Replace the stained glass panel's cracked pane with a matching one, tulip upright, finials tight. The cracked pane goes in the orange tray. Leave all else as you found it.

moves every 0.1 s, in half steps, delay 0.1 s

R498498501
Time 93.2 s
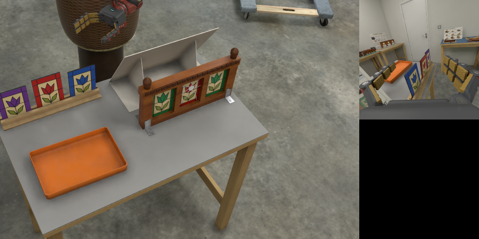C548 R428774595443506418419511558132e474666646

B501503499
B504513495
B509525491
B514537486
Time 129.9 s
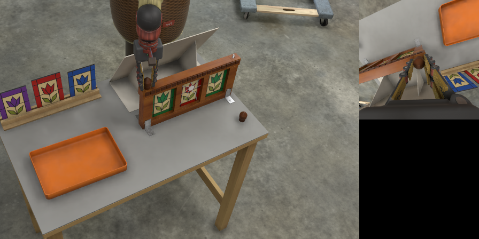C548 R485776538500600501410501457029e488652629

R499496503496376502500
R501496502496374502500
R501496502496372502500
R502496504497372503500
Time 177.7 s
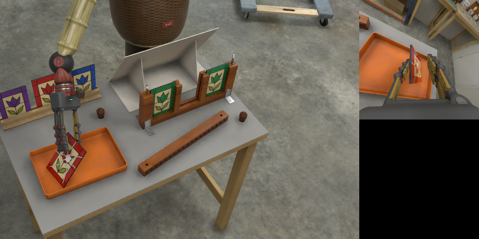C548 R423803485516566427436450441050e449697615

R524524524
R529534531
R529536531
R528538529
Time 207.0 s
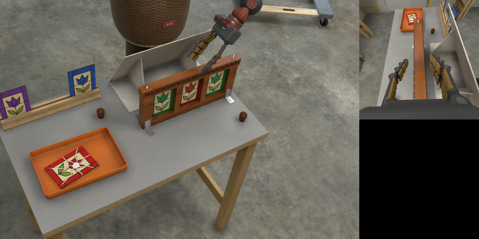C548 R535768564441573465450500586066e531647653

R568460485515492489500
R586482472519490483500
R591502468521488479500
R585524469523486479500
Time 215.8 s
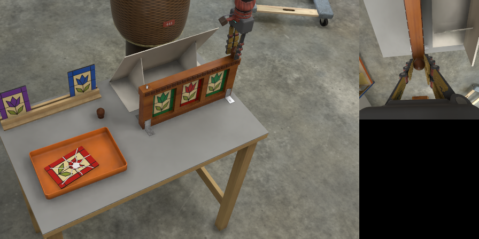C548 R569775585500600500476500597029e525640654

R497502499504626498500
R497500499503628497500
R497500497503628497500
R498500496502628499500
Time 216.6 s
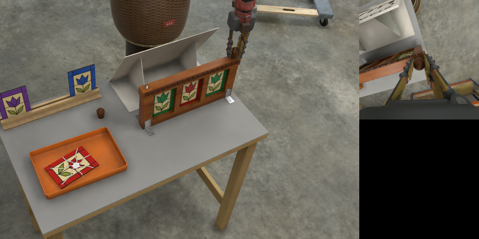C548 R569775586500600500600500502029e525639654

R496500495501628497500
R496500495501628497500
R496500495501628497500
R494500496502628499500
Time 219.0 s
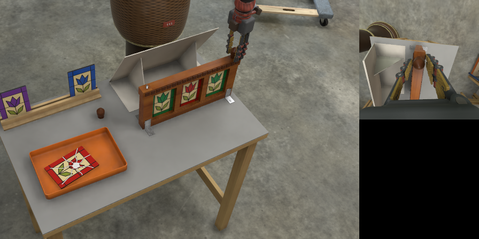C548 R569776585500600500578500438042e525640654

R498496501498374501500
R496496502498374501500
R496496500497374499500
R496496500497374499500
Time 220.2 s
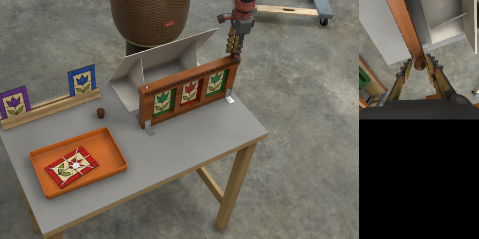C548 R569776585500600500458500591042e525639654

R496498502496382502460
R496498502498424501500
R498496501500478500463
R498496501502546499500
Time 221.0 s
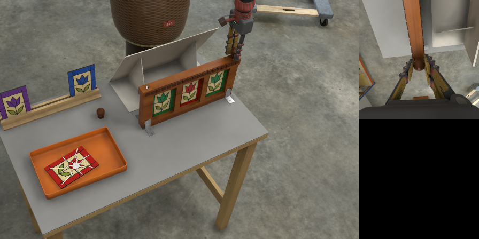C548 R568776585500600499488500599029e525639654

R499496498504628498500
R499496498504628498500
R499496498501626497500
R498496496501626497500
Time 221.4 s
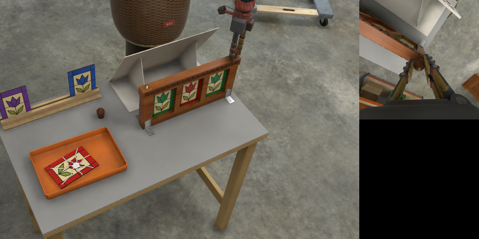C548 R569776586500600500570500572029e525639654

R498496496501628497500
R498496496503628497500
R498496495503628497500
R496496495501628497500
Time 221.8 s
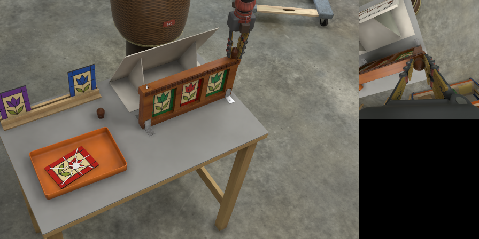C548 R569776586500600501600500501029e526639654

R496496495501628497500
R496496495501626497500
R496496495502626499500
R494496496500628500500
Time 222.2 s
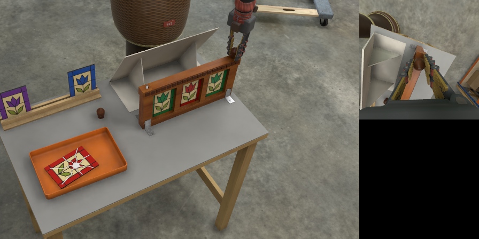C548 R569776586501600501564500423029e525639653

R494496496500628500500
R494496496502626499500
R492496497502626499500
R492496497504628498500
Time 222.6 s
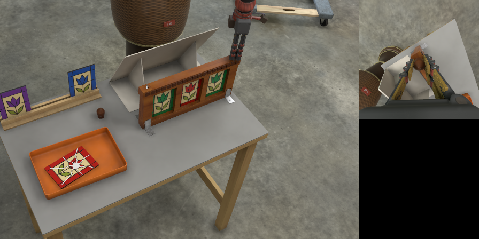C548 R569776585500600499480500402029e525639654

R493496499504620498500
R493496499502578499500
Re500524500
R493496499502506499500
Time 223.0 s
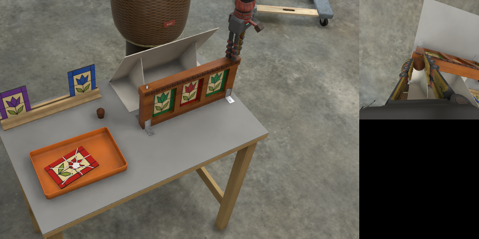C548 R569776585500600499431500428029e525639654

hold
hold
R493496499500500500513
hold
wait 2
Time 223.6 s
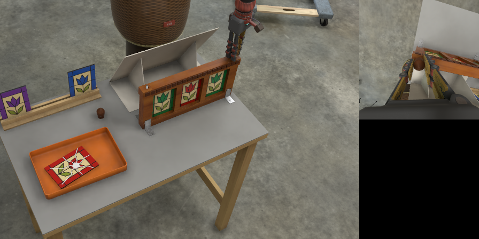C548 R569776585500600500430500428029e525640654

hold
hold
hold
hold
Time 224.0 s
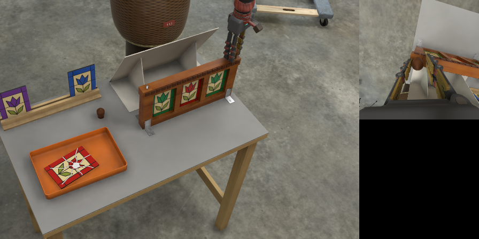C548 R568776585500600500430500428042e525640654

R499496503500492500500
R498496501500450500500
R496496502498406501500
R496498502498380501500
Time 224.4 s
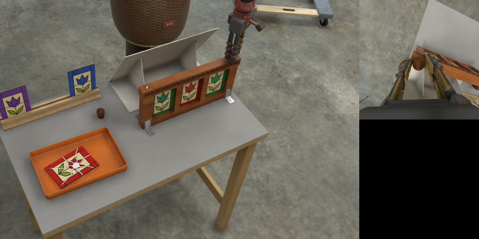C548 R569776585500600500457500410042e525640654

R496498502498374501500
R498496501498374501500
R498496501497374499500
R496496502498374501500
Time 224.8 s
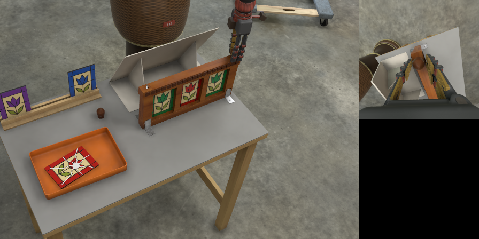C548 R569776585500600500544500410042e525640654

R494496501498374501500
R496496502498376501500
R498498501498376501500
R498496501498374501500
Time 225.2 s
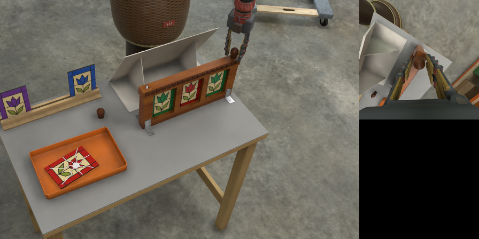C548 R569776585500600500597500477042e525639654

R496496502498374501500
R496496502498374501500
R496498502498374501500
R497498499498374501500
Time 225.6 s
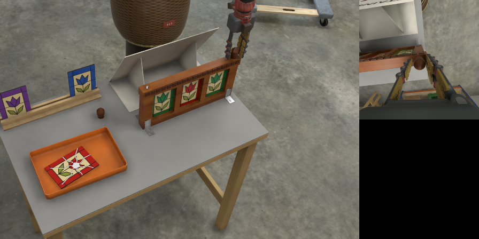C548 R569776585500600500571500570042e525639654

R496498500498374501500
R496496502497374499500
R496496502497374499500
R496496502498376501500
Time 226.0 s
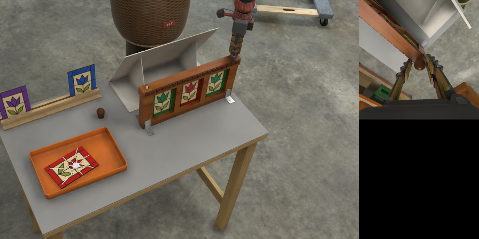C548 R569776585501600500490500599042e525639654

R498496501498376501460
R498498501498374501460
R498498501497382499460
R496498502497424499500
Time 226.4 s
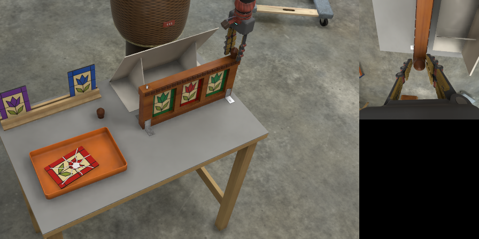C548 R569776585500600500419500559041e525640654

R496496502498478501500
R496496502500544500461
R498496501502594499500
R498496501502622499500
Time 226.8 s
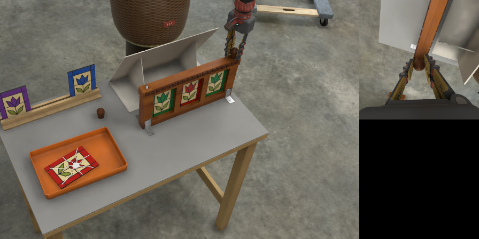C548 R568776585500600500438500578030e525639654

R498496501502626499500
R500496500502626499500
R499496498504626498500
R499496498503628497500
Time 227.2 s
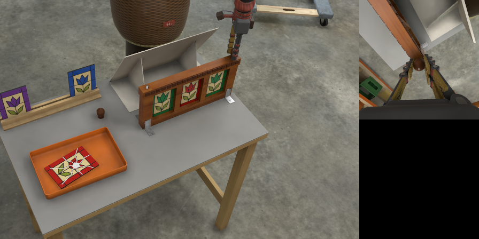C548 R568776585499600499522501598029e526639654

R499496498503628497500
R498496496503626497500
R498496496503626497500
R498496495503626497500
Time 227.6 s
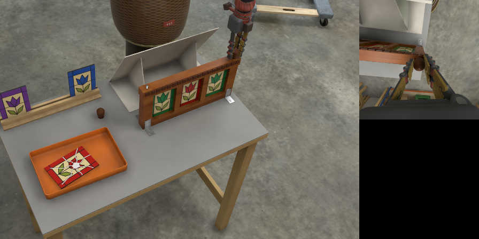C548 R569776586499600500590501544029e526639654

R498496495503626497500
R498496495501628497500
R495496494501628497500
R495496494499626498500
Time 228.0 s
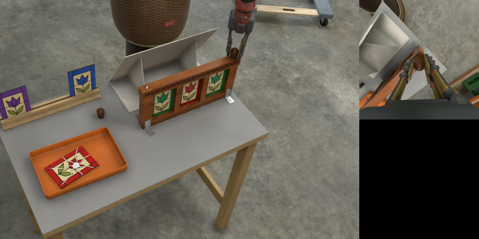C548 R569776586500600501585501448029e526639653

R495496494499626498500
R493496494500626500500
R493496494502626499500
R492496497502626499500
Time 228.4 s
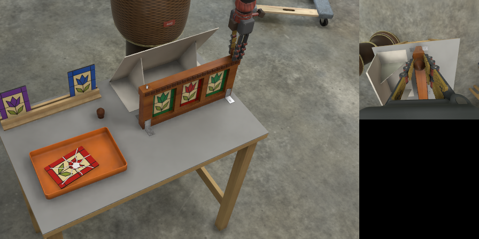C548 R569776585501600500513500401029e526639653

R492496497502628499500
R492496497502628499500
R493496499502618499500
R491496500502576499500
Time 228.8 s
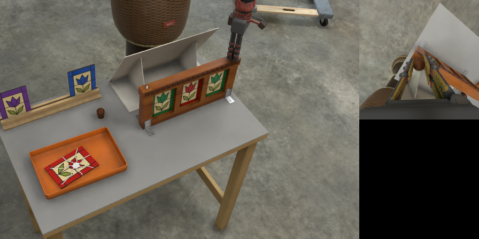C548 R569776585500600499435499424029e526639654

R491496500502532499500
Re497526499
hold
Re500522496
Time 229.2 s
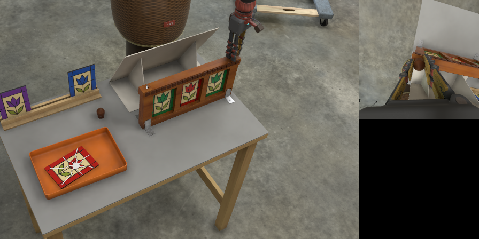C548 R569776585500600499430499429029e525640654

hold
R493496499502500499513
Re501514497
hold
hold
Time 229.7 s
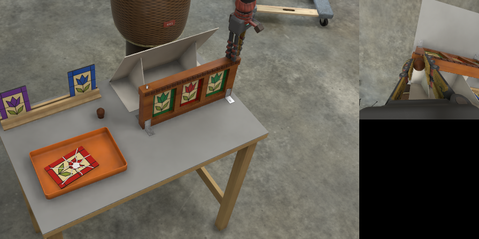C548 R569776585500600500430500429036e525640654

R494496501
R499496503
R499496503500490500500
R499496503500450500500
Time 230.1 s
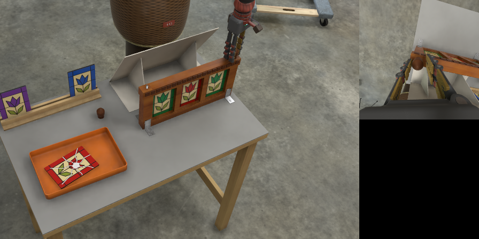C548 R569776585500600500431500427042e525640654

R498496501498404501500
R496496502497380499500
R496498502497374499500
R496498502498374501500
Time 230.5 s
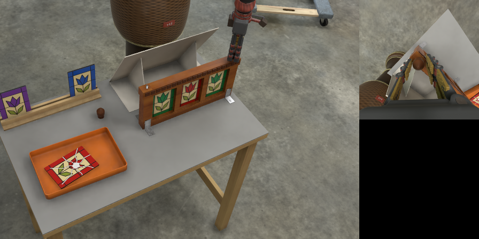C548 R569776585501600500512500401042e525640654

R496496502498374501500
R498496501498374501500
R496496500498374501500
R496498502498374501500
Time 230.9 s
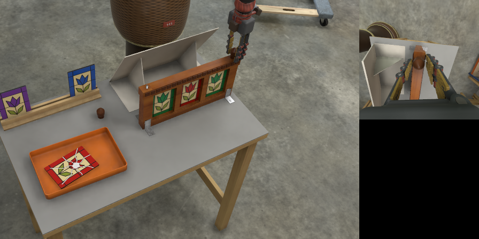C548 R569776585500600500585500447042e525640654

R496496502497376499500
R496496502497376499500
R496496500498374501500
R496498502498374501500
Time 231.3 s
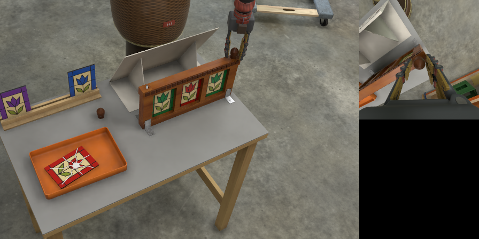C548 R568776585500600500598500522042e525640654

R498498501498374501500
R498496501497374499500
R498496501496374500500
R496496502496374500500
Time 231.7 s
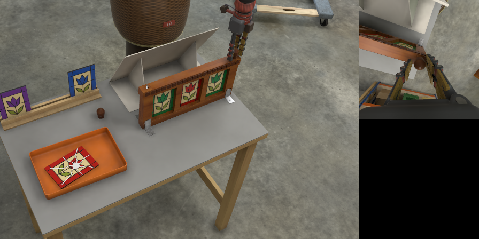C548 R569776585501600500544500590042e525640654

R496496502498374501500
R496496502498374501500
R498498501498376501460
R498498501496376502460
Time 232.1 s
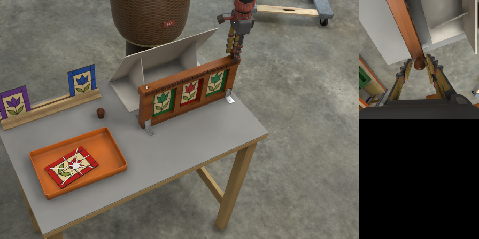C548 R569776585500600500458500591042e525640654

R496496502498382501460
R496496502497424499500
R496496502499478498463
R497496499500544500500
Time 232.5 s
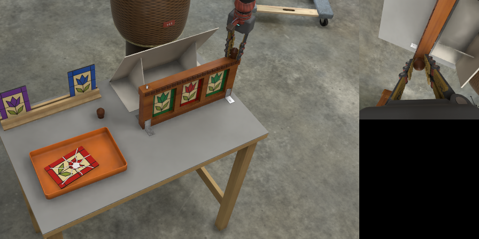C548 R569776585500600500419500558030e525640654

R497498499502594499500
R497498499502622499500
R497498499502628499500
R497498499504628498500
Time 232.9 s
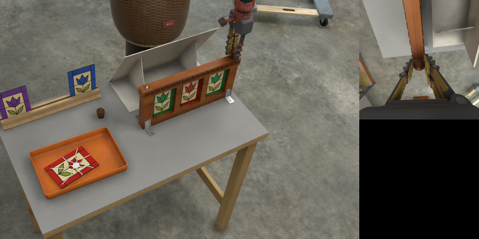C548 R568776585500600499489501599029e525640654

R497498499504626498500
R499496498504626498500
R499496498504628498500
R498498496503628497500
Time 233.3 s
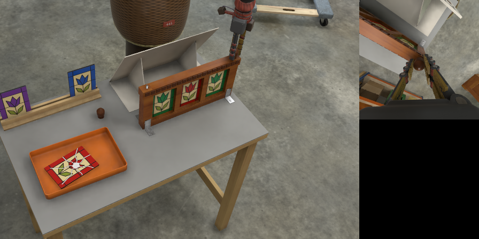C548 R569776585499600500562501579029e525640654

R498498496503628497500
R498498496501628497500
R496498495501628497500
R496498495501628497500
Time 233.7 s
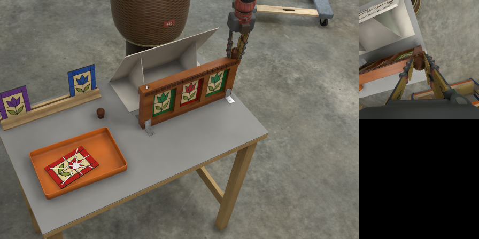C548 R569776586499600500600501501029e526640654

R496498495501628497500
R496498495501626497500
R496498495501626497500
R494498496501628497500
